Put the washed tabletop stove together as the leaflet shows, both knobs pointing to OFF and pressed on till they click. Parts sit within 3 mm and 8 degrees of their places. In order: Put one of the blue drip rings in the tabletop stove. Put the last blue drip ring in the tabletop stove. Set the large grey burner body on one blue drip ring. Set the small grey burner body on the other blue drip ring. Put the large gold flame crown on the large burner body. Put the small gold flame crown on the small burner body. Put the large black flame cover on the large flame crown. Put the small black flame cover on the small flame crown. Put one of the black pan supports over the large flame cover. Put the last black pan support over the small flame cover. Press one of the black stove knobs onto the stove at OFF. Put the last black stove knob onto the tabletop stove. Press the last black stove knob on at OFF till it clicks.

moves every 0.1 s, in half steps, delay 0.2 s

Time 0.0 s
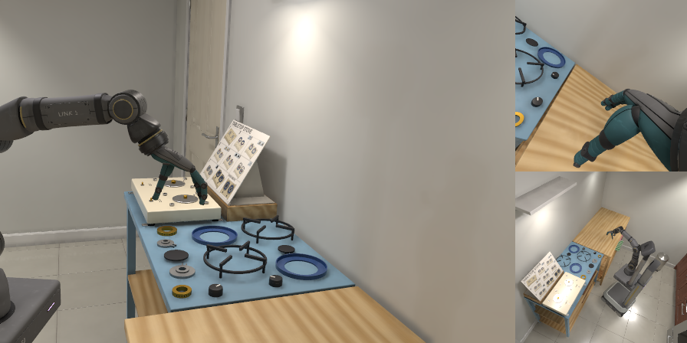C514 R459577489500600500600500502080t513490603i518589604m503590605e358550489

hold
B501503502
B505509506
R502500502 B511519512
B516528519
B520537524
B524545529
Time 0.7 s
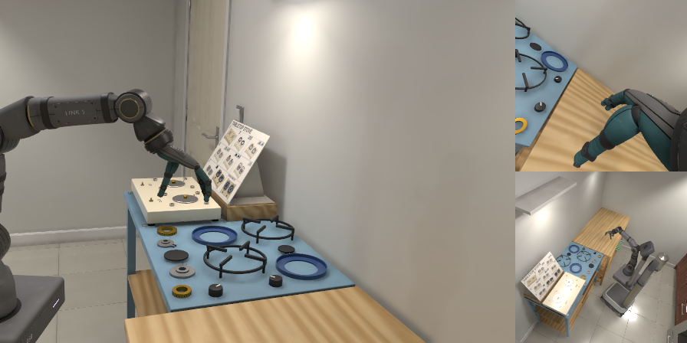C514 R463577501500600500600500505080t513490603i518589604m503590605e362550498

B527551533
B530556537
B531559538
B532560539
B532560539
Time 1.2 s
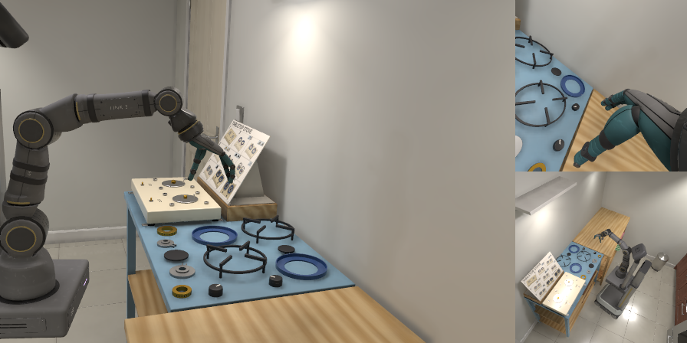C514 R474577545500600500598500518080t513490603i518589604m503590605e374550529

B531559538
B529555536
B526550533
B523543528
B519535523
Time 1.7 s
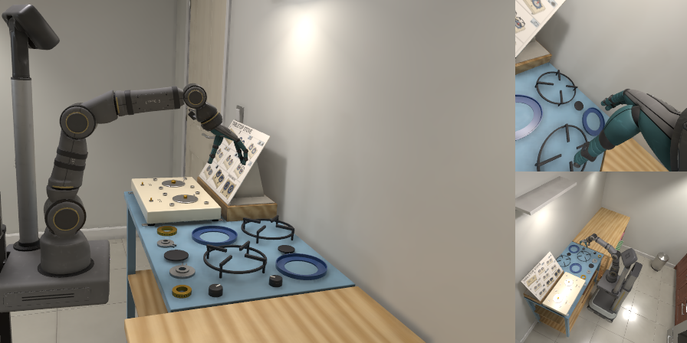C514 R479577595500600500595500531080t513490603i518589604m503590605e382550565

B515526518
B510517512
B504508505
hold
hold
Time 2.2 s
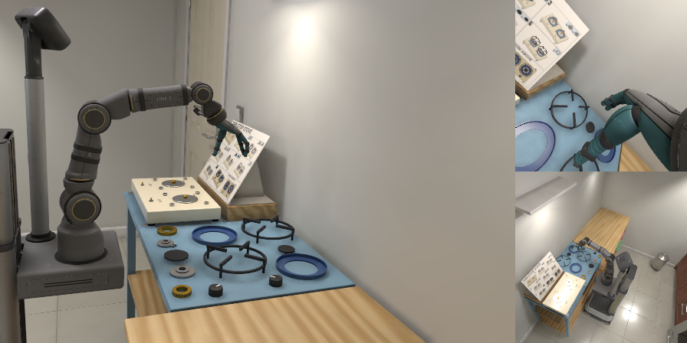C514 R480577616500600500593500536080t513490603i518589604m503590605e384550581

hold
hold
R511512490500502500500t500503501i500498501m500499500
R524526482500504500500t500511503i500493502m500496501
R535540474502508498500t500504501i500496501m500495500
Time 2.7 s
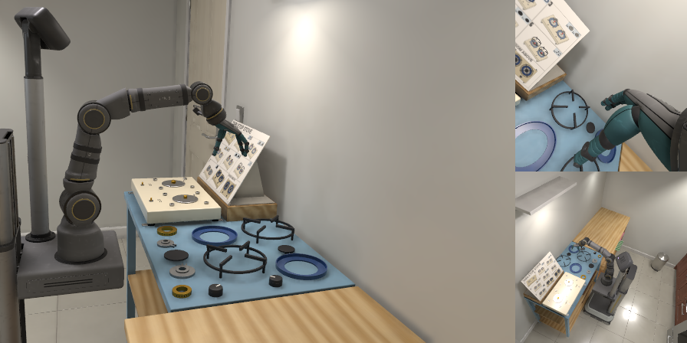C514 R480577615500600500593500536080t513490603i518589604m503589605e384550580

R538546472502512498500t500511502i500493502m500495500
R540548470501518496500t500499499i500500499m500500499
R542550467501520496500t500501499i500497499m500496500
R542550467501520494500t500499499i500500499m500495500
R542550467501520494500t500503500i500498499
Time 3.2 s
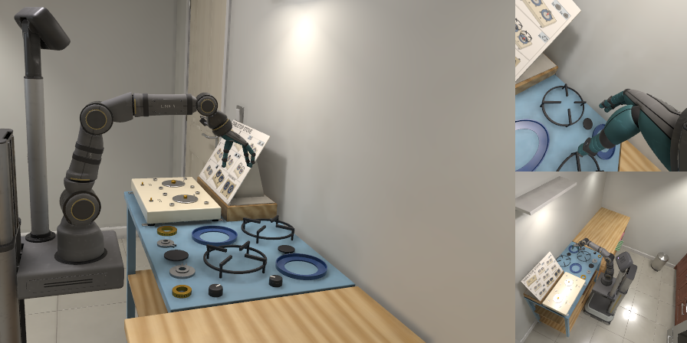C514 R487586609502600501596498527072t513498605i518582607m503584605e387551581

R540550470501520494500t500503500i500498499m500495500
R540550470501522494500t500504500i500496500m500495500
R542552469501522496500t500503500i500496500m500495500
R542550467499522494500t500503500i500495500m500495500
R542550469499524494500t500503500m500496500
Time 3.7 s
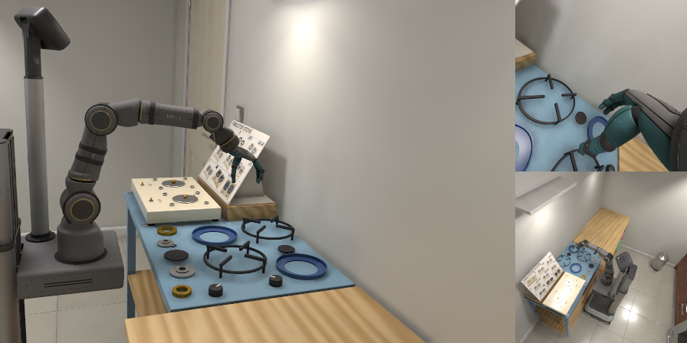C514 R496597603506600501599494512061t513502605i518577605m504576605e390552582

R542550469499524494500t500503500i500496500m500495500
R540550470501524494500t500503500i500495500m500496500
R540550470501524494500t500503500i500495500m500495500
R540550468499524492500t500503500i500495500m500496500
R542550469499524492500t500506500i500495500m500495500
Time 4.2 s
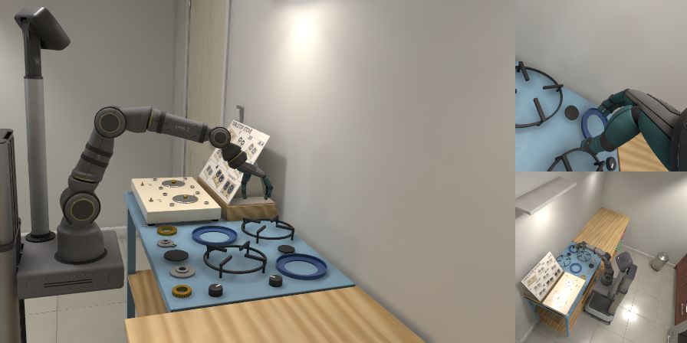C514 R504608596510600500599490495050t513506605i518570605m504569605e396554585

R542550469499524494500t500504500i500495500m500496500
R542550469499524494500t500505500i500495500m500495500
R542550469499524494500t500504500i500495500m500496500
R540550470497522494500t500506500i500495500m500495500
R540550472497522494500i500496500m500496500
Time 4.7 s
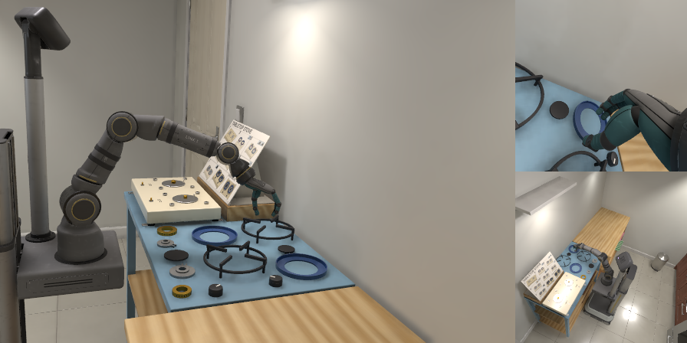C514 R513618590514599497596486477037t513513605i518562605m504562605e404558590

R540550470497520494500t500505500i500495500m500495500
R538554472499520494500t500505500i500496500
R535558474499518494500t500505500i500496500m500496500
R531564479499518494500t500506500
R526570482497518496500t500510498i500493499m500496499
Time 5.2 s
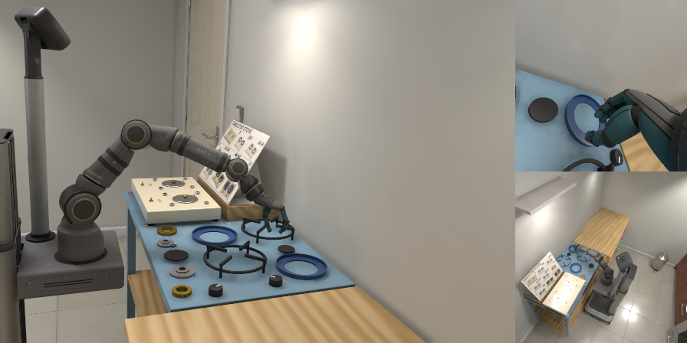C514 R521630584516598493591482463023t513520605i518556605m504556605e413566595

R516568487497516496500t500502500i500499500m500499500
R509560493497512496500t499500500i500501500
R503538495t500498500
Rt500499500m500501500
hold
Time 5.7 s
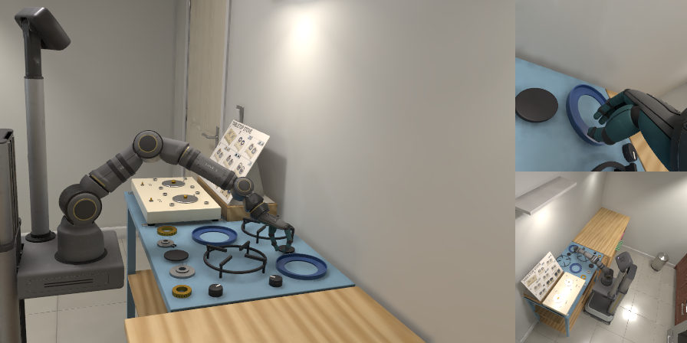C514 R525643581518598490587480455016t513525604i518554605m504553605e419574601

hold
hold
R496514499502502500500t500502500i500499500m500499500
R490526498t501508498i500495499m500497499
R490534500t500503500i500498500m500499500
R494530499500502500500t500507498i500495499m500497499
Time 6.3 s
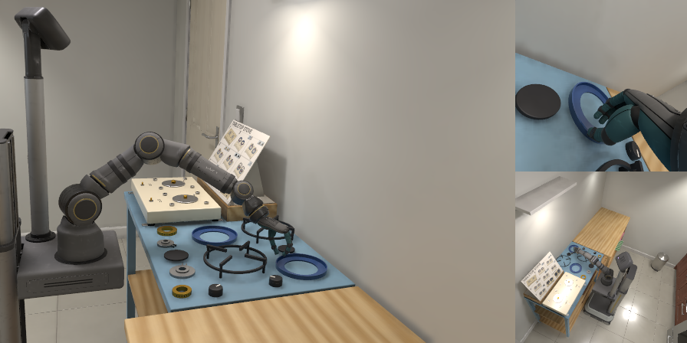C514 R524645581518598490586479454013t513527604i518553605m504553605e419575602

R498522498t499500501i500498501m500497501
R502514498t500503499i500497499m500498499
R502506500t500498501i500500501m500499500
Rt500502499i500497499m500499499
Rt501509497i500493498m500497499
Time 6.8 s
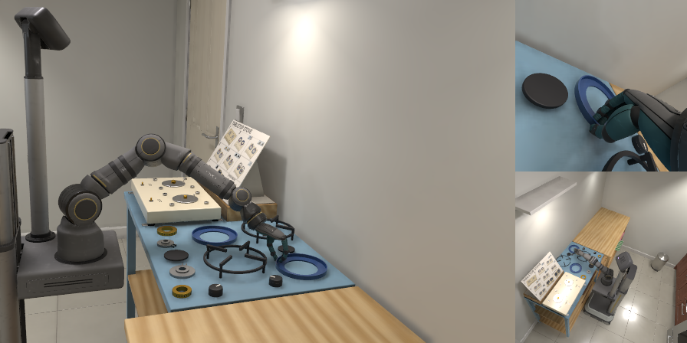C514 R523649581518598490586479453005t513531603i517548605m504550604e420577604

Rt502516494i499489495m500494498
R500506500i499489495
Rt502514494
Rt502514494i500491496
hold
Rt502514494i500490496m500497499
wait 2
R500486500
R500464500
R502422500
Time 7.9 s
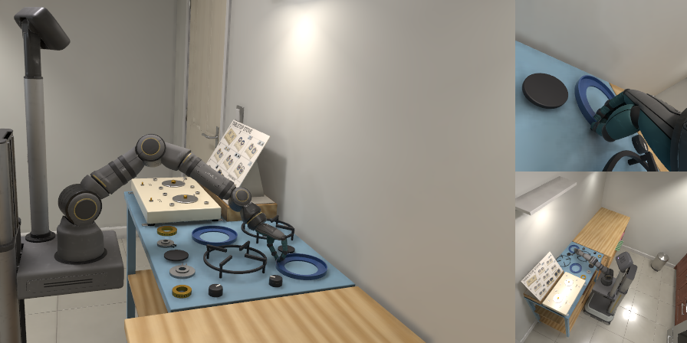C514 R523649581519598490586479453000t513534603i518545604m504546603e420577604

R500388500
R492360501500498500500
R481348507500492498500
R458348517497480496500i499488495m500494497
R434360528497466494500
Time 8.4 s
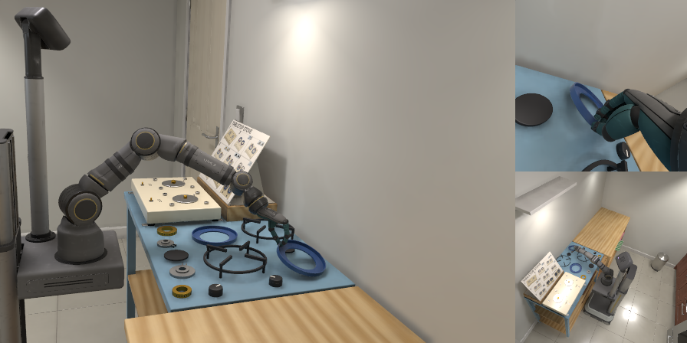C514 R523630581518598490586479453000t513535602i518546604m503547605e414568599

R403388541497456494500
R378418551497452494500
R361452560499448494500
R354476565499448494500
R351494567501444494500
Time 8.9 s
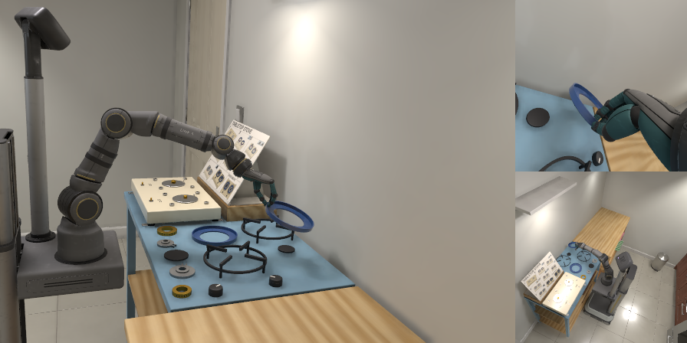C514 R506605589525597494594474478000t513535602i518546605m503547604e389552585

R351500571501442492500
R357500583501440492500
R369500597503438491500
R393500618503436491500
R413502633503434491500
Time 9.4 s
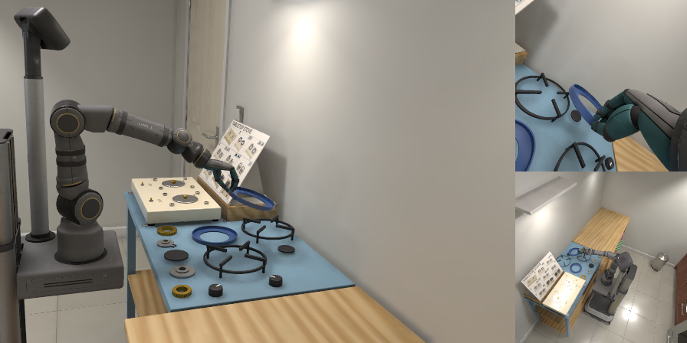C514 R476603604531595505593468516000t513535602i518546605m503547604e367552559

R423502641505434493500
R421502644505436493500
R412500637507438495500
R405500632507440495500t502512495m501493496
R400500629509438495500
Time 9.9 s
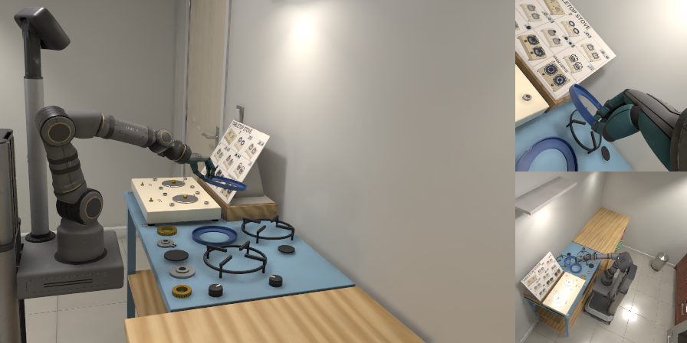C514 R457603633531593522574462555000t513535602i518546605m503547604e370554552

R403500630509438495500
R414500637510440497500
R425500643510442497500
R436502647510444497500
R442506647510448497500
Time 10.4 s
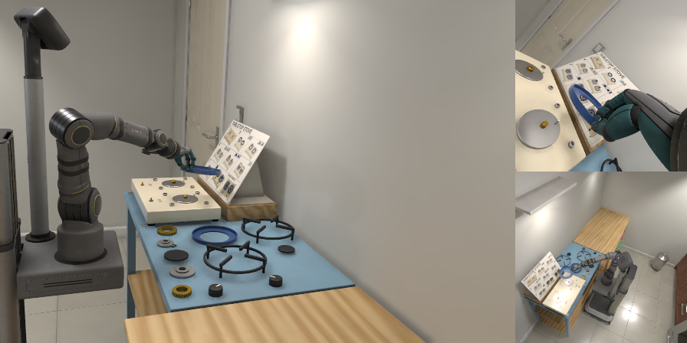C514 R438602661521590538543456579000t513535602i518546605m504547604e385554555

R446522646510452498500
R447540642510454498500
R454570622508458499500
R462596597506464499500
R475600561506474499500
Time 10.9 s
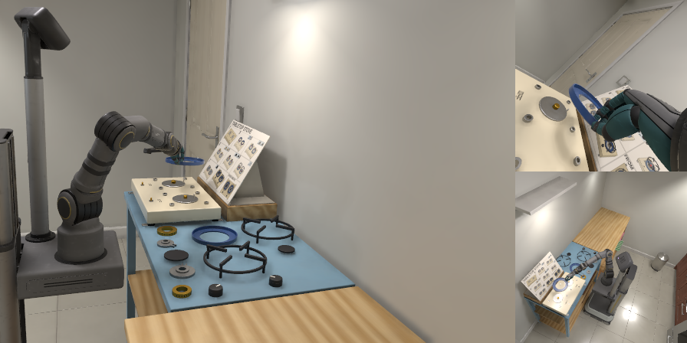C514 R426606691506587549512451586000t513535602i518546605m504547604e410560573

R485584533504482499500
R494552513504490499500
hold
hold
hold
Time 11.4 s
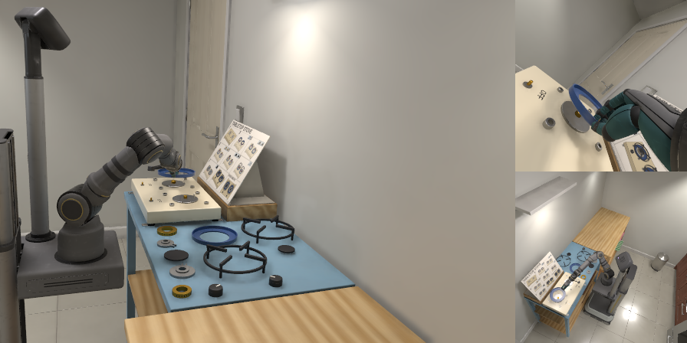C514 R421623702499586551498449586000t513535602i518546605m504547604e421570582

hold
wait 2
R502496498
R504496497t502511496m500493496
hold
hold
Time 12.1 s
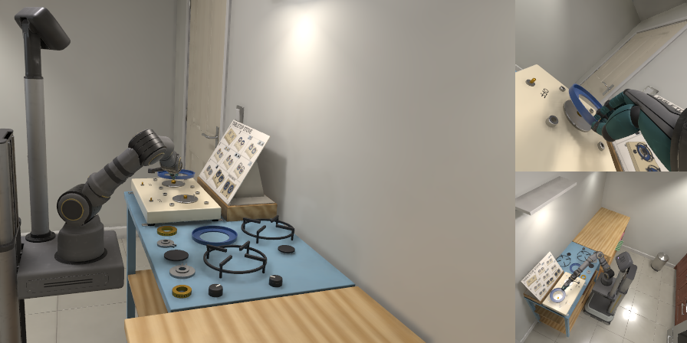C514 R421623702498586552498448586000t513535602i518546605m504547604e422570582

hold
R500498498
B498505500
B495511500
B495512500
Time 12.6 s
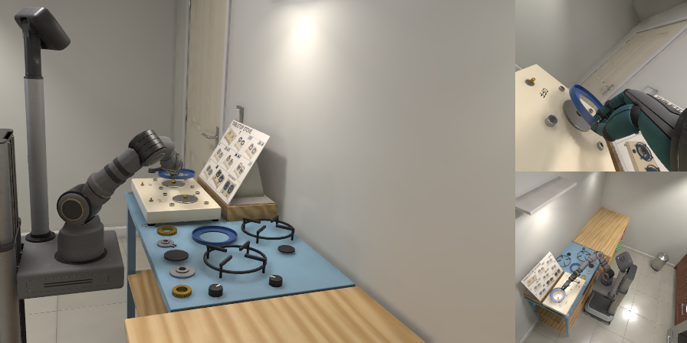C514 R421623702498586552498448586000t513534603i518545605m503546604e421570582

hold
hold
hold
hold
hold
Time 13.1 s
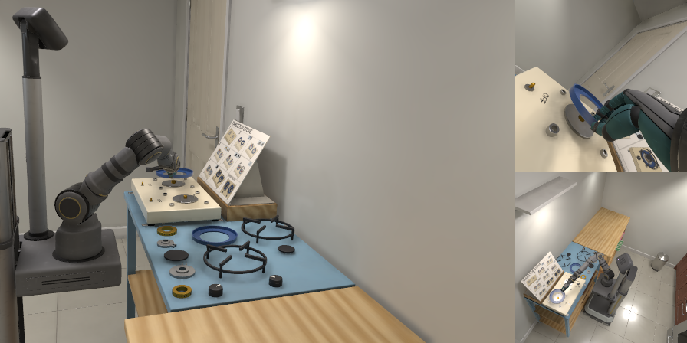C514 R419623705498586552498448586000t513534603i518545605m503546604e419570585

hold
R500514498502498502500
R499530496505498503500
R499544496507498505500
R500546498
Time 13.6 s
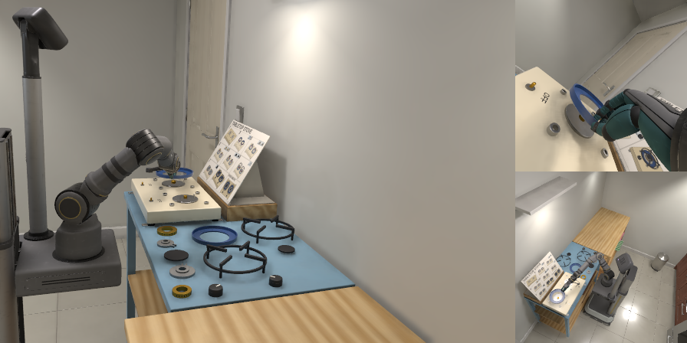C514 R418625705497585552498448585000t513534603i518545605m503546604e420572585

R500538498
R500530498
R500522498
R502518498
hold
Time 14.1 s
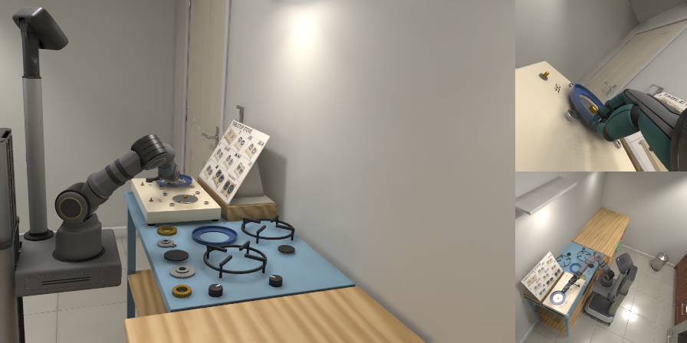C514 R418633705496584554498446584000t513534603i518545605m503546604e422574587

hold
hold
hold
R500502500t501506498i500494497m500496498
Rt500499500i500499500m500499500
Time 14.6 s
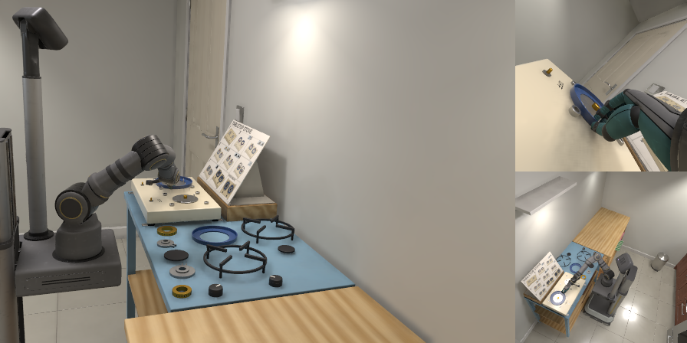C514 R418634705496584554498446584000t513535603i518545605m503546604e423575587

Ri500501500m500501500
Rt500498500i500501499m500501499
Rt500497500i500501499m500502499
Rt500496501i500502500m500502500
Rt500490502i500506500m500505500
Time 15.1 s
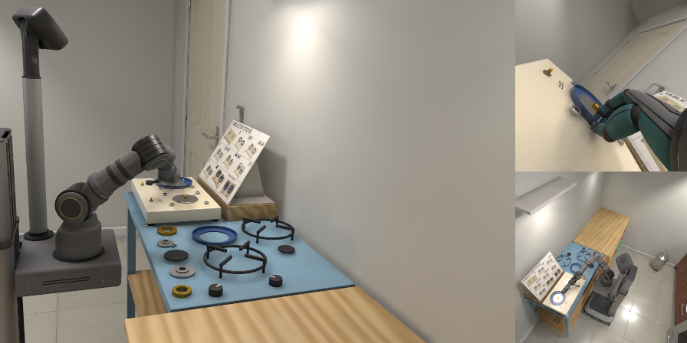C514 R418635705496584554498446584001t513535602i518549605m503549604e423575587

Rt500487503i499507501m500506501
Rt500484503i500505500m500504501
Rt500483503i500502500
R502492498t500482503
R502476498t500481503
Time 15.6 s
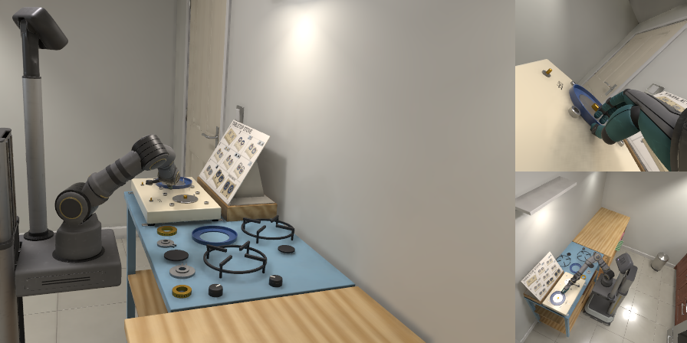C514 R418634705496584555498445584011t513531602i518555605m503555605e423575587

R503446495t500481503
R509414491496500501500
R526404472490502500500t500503500
R555426439480504499500t500517497i500496499m500498499
R581462411471506498500t500511499i500499500m501500500
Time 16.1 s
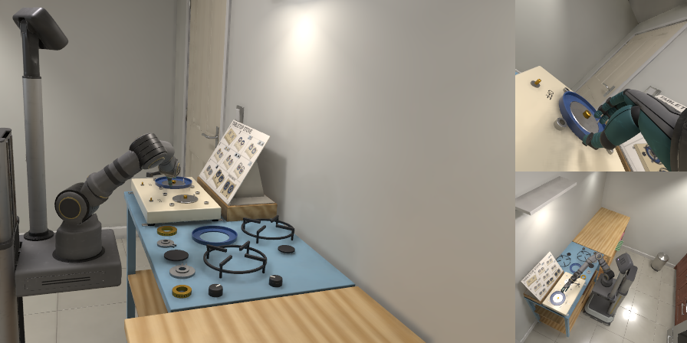C514 R419622704496585552499448585030t513513605i518555605m503555605e421573582

R597492392467506499500t500509498i500497499m500498499
R600510387464508500500t500499501i500501501m500501501
R602518385462508500500t500501500i500499500m500499500
R602522385458508500500t500508498i500495499m500497499
R604524385458508500500t500499500i500501500m500501500
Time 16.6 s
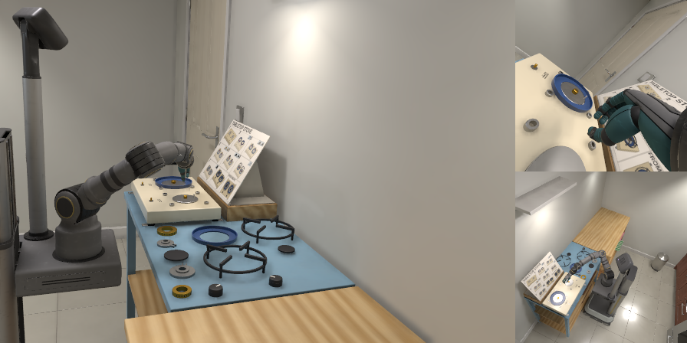C514 R438620682499595532503468595017t513525604i518554605m503554605e423577566

R602524385458510500500t499498501m500501501
R604524385458510502500m500502501
R604526385458508502500t500498501
R604528387460508502500e508512501
R592546399464508502500
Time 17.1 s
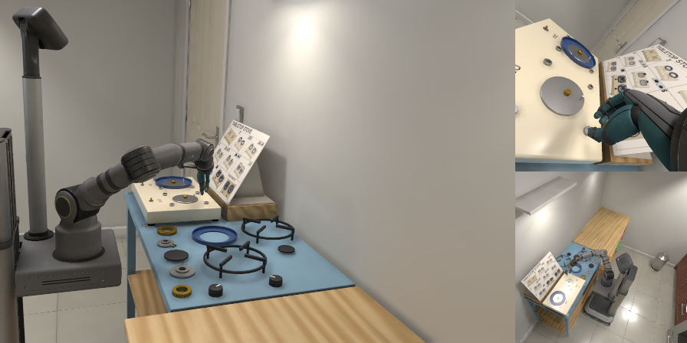C514 R459625657499600503510497600017t512525605i518554605m503554605e422578561

R572572418468506503500
R550586446474506502500
R528582471482504501500
R511558490488502500500
R502532498
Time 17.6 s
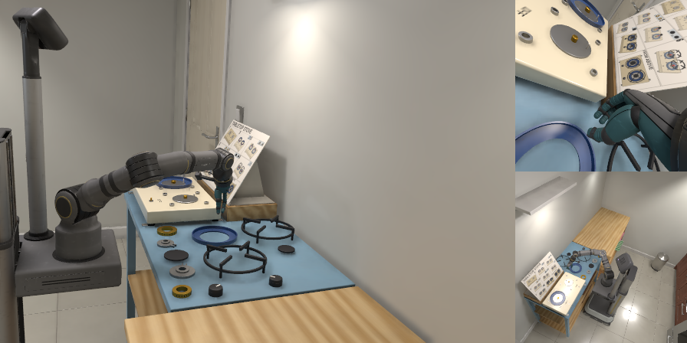C514 R473638641496598482514518597018t513524605i518554605m503554605e425582562

R500512500
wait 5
R500500500
hold
hold
R498516500502500500500t500502500i500499501m500499500
R498530500m500498500
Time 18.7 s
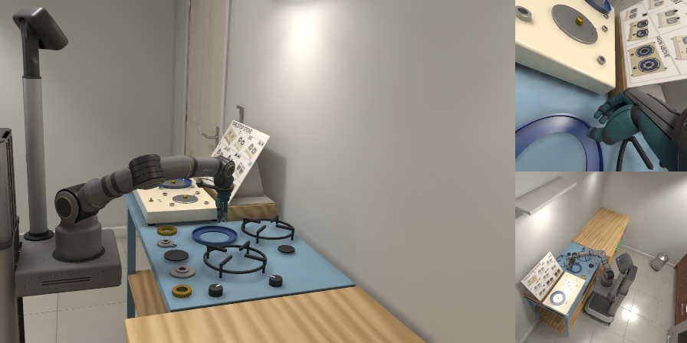C514 R473642640497598479514521597018t513524605i518554605m503554605e426583563

R498540500t500505499i500498500
R498536500t501510497i500495498m500496499
R500526500t500502500i500497500m500498500
R500514498t500505499i500495499m500498499
Rt501510496i499491497m500497498
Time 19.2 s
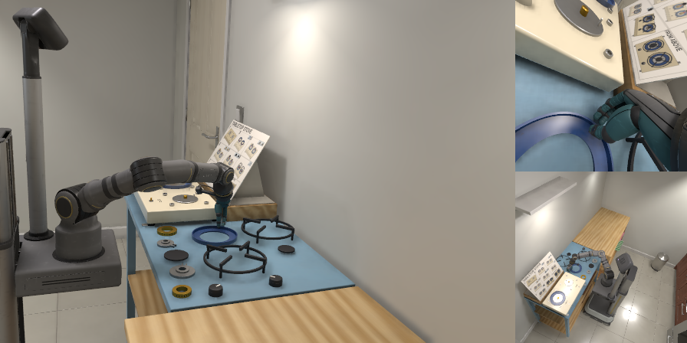C514 R473649640497598480514520597007t513531603i518550605m503551605e427585563

Rt502518492i499488495m500494497
Rt502516493
Rt501513495
hold
R500504502t501513495i500491496
Ri500490496
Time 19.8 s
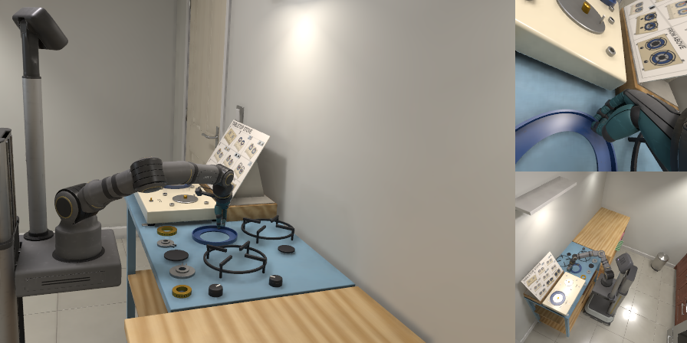C514 R473649640497598480514520597000t513535602i517546604m503546603e427585562

hold
R502504500
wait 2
Re498494502
R500504500e492478511
Re485464521
R500502500e480458527
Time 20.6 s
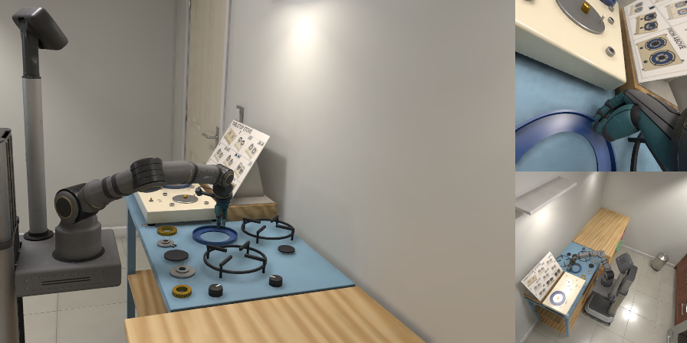C514 R473649640497598480514520597000t514535603i518546604m503546603e427584563

R500486500e481462521
R500462500
R500422498
R493388497500504500500t501514494m500497499
R470370490498510500500
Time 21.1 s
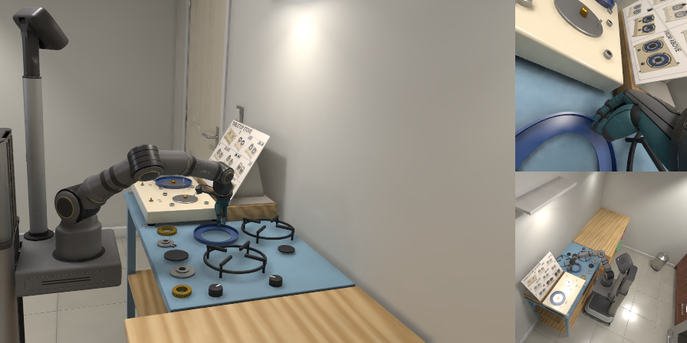C514 R473644640497598480514520597000t513535603i518545604m503547603e423577567

R441370483496516501500
R405390474494518501500
R379416466494520503500
R362440460494522503500
R356456459493524505500e366450460
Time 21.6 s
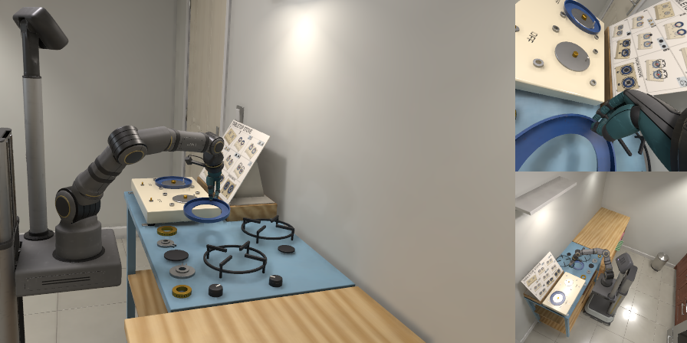C514 R460619637495598479524522595000t513534603i518545604m503547603e407562563

R352462460491524505500e384476445
R355462466491526505500e409500437
R385462503493526505500
R427464552493528505500
R483476600493526505500
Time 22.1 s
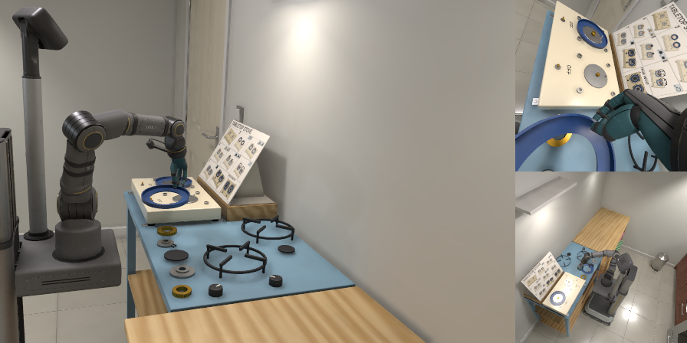C514 R430610630489597476540526588000t513534603i518545604m503547603e384557553

R529490625493526505500
R556496629495526505500
R566494625496524501500e446500729
R568492627498522498500e464536724
R573498632498522500500e505566704
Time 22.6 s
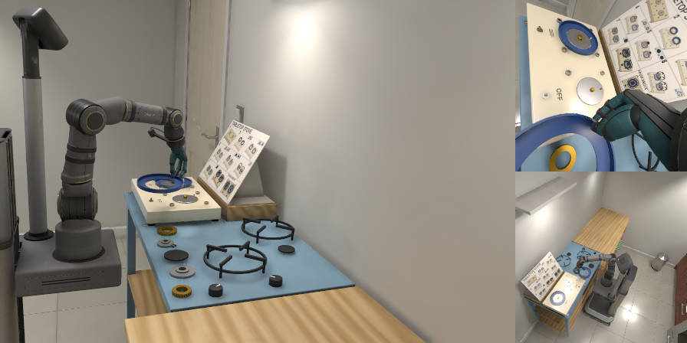C514 R433607654480594474555533577000t513534603i518545604m503547603e377550587

R578514636496522503500
R577532634497520505500t502515494i499491497m501496499
R566560613499518504500
R549592582501516504500
R529602546500514502500
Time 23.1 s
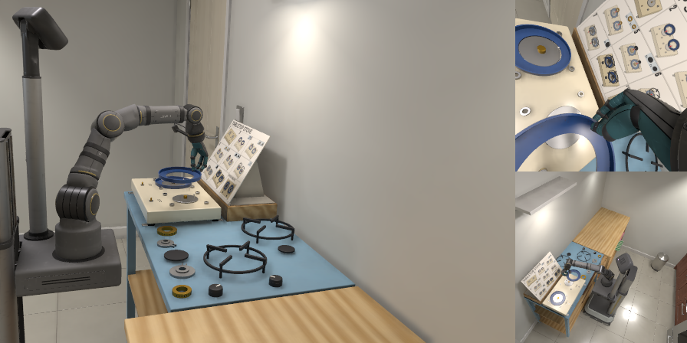C514 R448610681475593474565536567000t513534603i517545604m504546604e385568623

R515590520500510502500
R507560505
R504530499500504500500
R502512498
R502502498
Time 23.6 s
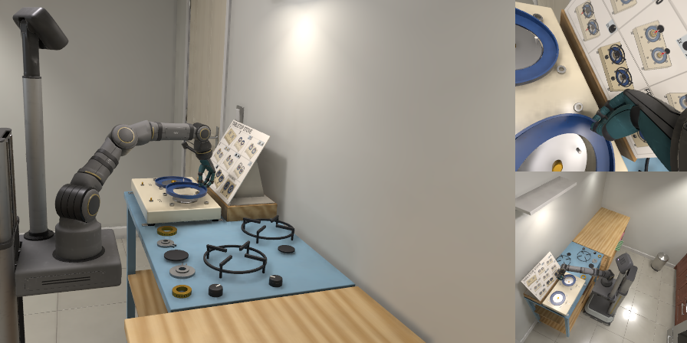C514 R451627687472593475569537562000t513534603i517545604m504546604e389575629

hold
hold
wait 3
R501498496
Rt503516493m500496498
hold
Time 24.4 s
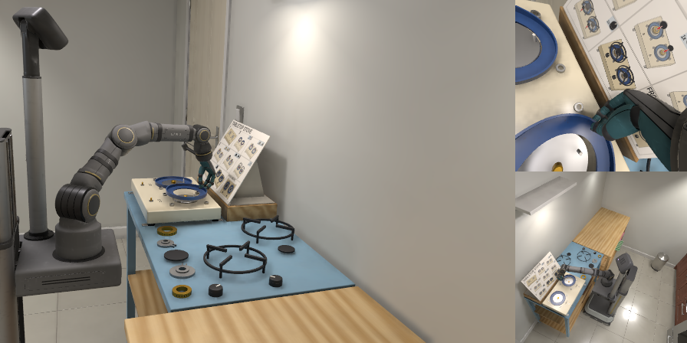C514 R451628687472593475570537561000t513534603i517545604m504546604e389575629

hold
R497510505495498497500
R491520509493496493500
R491526509493496493500
R495524505
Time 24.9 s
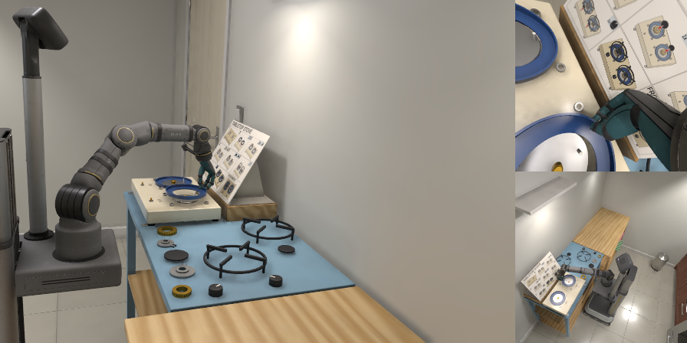C514 R451629688474593473570537561000t513534603i517545604m504546603e388576630

R498522500498498498500
R500520498
R500514498
R502506498
Ri500490496m500495498
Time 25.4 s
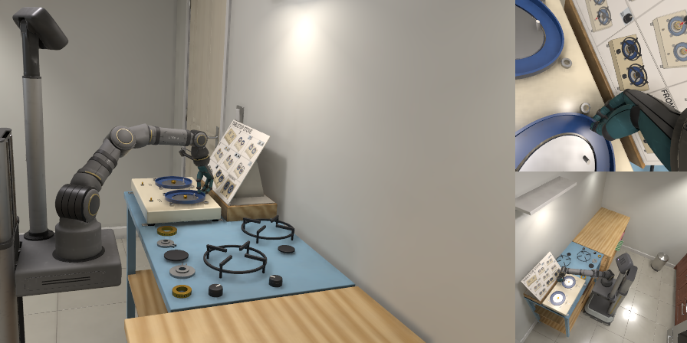C514 R450634689476593471570537562000t513534603i517545604m504546603e387577631

hold
hold
Rt501509497i499495498m500498499
Rt499500500i499500500m500501500
Rt500499500i499501500
